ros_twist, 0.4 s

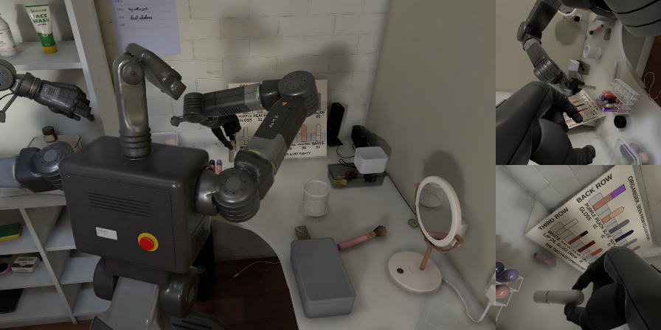R 460 -83 188, 4 -43 -90, 100 0 5, 6, tips 16 32 124, 15 61 126, 6 44 64, -10 42 57, -22 42 52. L 240 283 350, 59 -10 -80, 4 99 -10, 20, tips 15 -22 125, 16 -71 126, 6 -43 74, -10 -40 66, -21 -39 59. Base. Camera -565 -414 862, 79 21 -58, 26 -97 -1

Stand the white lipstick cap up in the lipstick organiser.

right_twist: {linear: {x: -0.017, y: 0.039, z: -0.005}, angular: {x: -0.03, y: -0.01, z: -0.04}}
right_gripper: {position: 0.000}
right_thumb: {thumb_x: -0.002, thumb_y: -0.009, thumb_z: 0.000}
right_index: {index_x: 0.000, index_y: 0.004, index_z: 0.000}
right_middle: {middle_x: 0.000, middle_y: 0.000, middle_z: -0.002}
right_ring: {ring_x: 0.000, ring_y: 0.002, ring_z: -0.003}
right_little: {little_x: 0.000, little_y: 0.000, little_z: 0.000}
left_twist: {linear: {x: 0.000, y: -0.001, z: 0.000}, angular: {x: 0.00, y: 0.00, z: 0.00}}
left_gripper: {position: 0.020}
left_thumb: {thumb_x: 0.000, thumb_y: 0.000, thumb_z: 0.000}
left_index: {index_x: 0.000, index_y: 0.000, index_z: 0.000}
left_middle: {middle_x: 0.000, middle_y: 0.000, middle_z: 0.000}
left_ring: {ring_x: 0.000, ring_y: 0.000, ring_z: 0.000}
left_little: {little_x: 0.000, little_y: 0.000, little_z: 0.000}
cmd_vel: {linear: {x: 0.000, y: 0.000}, angular: {z: 0.000}}
